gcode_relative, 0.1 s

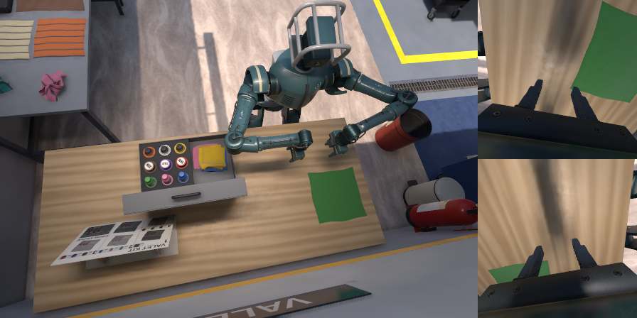R 369 -74 157, 0 0 -100, -100 3 0, 56. L 376 138 161, 1 -2 -100, 100 -2 1, 56. Base. Camera 698 -524 1287, -29 15 -94, 19 98 10

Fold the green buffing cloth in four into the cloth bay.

M100 (base) 1.6 4.3 0.0
